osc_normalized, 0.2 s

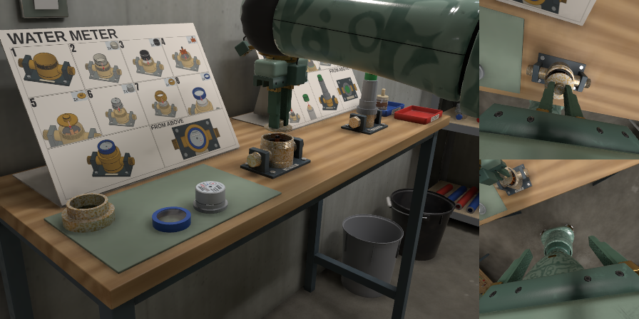R 398 -105 318, 0 0 -100, 0 -100 0, 110. L 610 50 91, 1 0 -100, 11 -99 0, 19. Base. Camera 37 673 319, 69 -63 -35, -67 -74 2

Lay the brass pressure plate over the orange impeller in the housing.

[0.000, 0.000, 0.000, 0.000, 0.000, 0.000, -1.00, 0.003, 0.001, -0.073, 0.000, 0.000, 0.000, 0.76, 0.000, 0.000, 0.000]
